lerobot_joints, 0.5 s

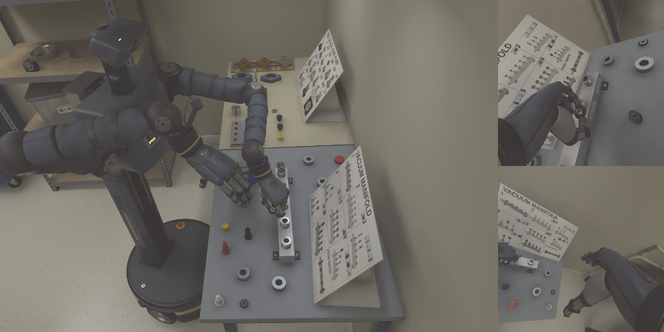R joints -18 135 37 97 114 -63 34, 536 -290 434, 0 0 -100, 100 0 0, 96, tips 15 -12 123, 21 106 124, 4 106 125, -13 107 122, -28 104 102. L joints 79 14 -88 89 52 -65 53, 574 -69 98, -1 0 -100, -88 48 1, 12, tips 17 -28 106, 17 -66 108, 6 -43 68, -10 -41 61, -22 -40 55. Torso joints 712. Base. Camera 833 -791 1062, -30 65 -69, 93 35 -7
{"right_j1.pos": -17.6, "right_j2.pos": 135.4, "right_j3.pos": 36.9, "right_j4.pos": 96.5, "right_j5.pos": 114.0, "right_j6.pos": -63.2, "right_j7.pos": 34.4, "right_grip.pos": 100, "right_thumb_x.pos": 14.9, "right_thumb_y.pos": -12.0, "right_thumb_z.pos": 123.1, "right_index_x.pos": 21.1, "right_index_y.pos": 105.6, "right_index_z.pos": 124.2, "right_middle_x.pos": 3.9, "right_middle_y.pos": 106.3, "right_middle_z.pos": 125.3, "right_ring_x.pos": -12.5, "right_ring_y.pos": 106.7, "right_ring_z.pos": 121.6, "right_little_x.pos": -28.1, "right_little_y.pos": 104.4, "right_little_z.pos": 102.2, "left_j1.pos": 79.4, "left_j2.pos": 14.3, "left_j3.pos": -88.2, "left_j4.pos": 88.9, "left_j5.pos": 51.5, "left_j6.pos": -64.6, "left_j7.pos": 52.7, "left_grip.pos": 12, "left_thumb_x.pos": 16.9, "left_thumb_y.pos": -27.8, "left_thumb_z.pos": 106.0, "left_index_x.pos": 17.3, "left_index_y.pos": -65.9, "left_index_z.pos": 107.8, "left_middle_x.pos": 6.3, "left_middle_y.pos": -43.4, "left_middle_z.pos": 68.5, "left_ring_x.pos": -10.0, "left_ring_y.pos": -40.8, "left_ring_z.pos": 60.9, "left_little_x.pos": -21.8, "left_little_y.pos": -40.4, "left_little_z.pos": 55.0, "t1.pos": 712.4, "forward.pos": 0.0, "left.pos": 0.0, "turn_left.pos": 0.0}

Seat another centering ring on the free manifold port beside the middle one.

{"right_j1.pos": -17.6, "right_j2.pos": 135.4, "right_j3.pos": 36.9, "right_j4.pos": 96.6, "right_j5.pos": 114.0, "right_j6.pos": -63.1, "right_j7.pos": 34.5, "right_grip.pos": 100, "right_thumb_x.pos": 14.9, "right_thumb_y.pos": -12.0, "right_thumb_z.pos": 123.1, "right_index_x.pos": 21.1, "right_index_y.pos": 105.6, "right_index_z.pos": 124.3, "right_middle_x.pos": 3.9, "right_middle_y.pos": 106.3, "right_middle_z.pos": 125.3, "right_ring_x.pos": -12.6, "right_ring_y.pos": 106.7, "right_ring_z.pos": 121.6, "right_little_x.pos": -28.2, "right_little_y.pos": 104.3, "right_little_z.pos": 102.2, "left_j1.pos": 80.2, "left_j2.pos": 10.7, "left_j3.pos": -88.1, "left_j4.pos": 77.1, "left_j5.pos": 55.5, "left_j6.pos": -59.8, "left_j7.pos": 45.2, "left_grip.pos": 11, "left_thumb_x.pos": 16.9, "left_thumb_y.pos": -28.6, "left_thumb_z.pos": 105.4, "left_index_x.pos": 17.5, "left_index_y.pos": -63.6, "left_index_z.pos": 106.7, "left_middle_x.pos": 6.3, "left_middle_y.pos": -43.4, "left_middle_z.pos": 68.4, "left_ring_x.pos": -10.1, "left_ring_y.pos": -40.2, "left_ring_z.pos": 61.3, "left_little_x.pos": -21.5, "left_little_y.pos": -40.4, "left_little_z.pos": 54.9, "t1.pos": 713.0, "forward.pos": 0.0, "left.pos": 0.0, "turn_left.pos": 0.0}
